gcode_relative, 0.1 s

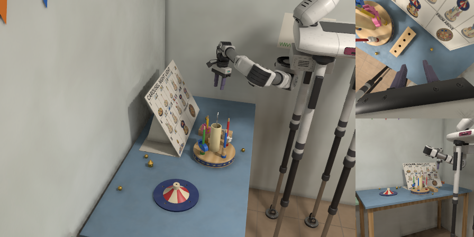R 595 11 1079, 5 8 -100, 76 -65 -1, 42. Base. Camera 436 1800 1912, 18 -84 -51, -97 -23 3

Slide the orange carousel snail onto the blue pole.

G91 G1 X5.2 Y-21.4 Z0.1 A-0.3 B0.2 C0.5 S41.7
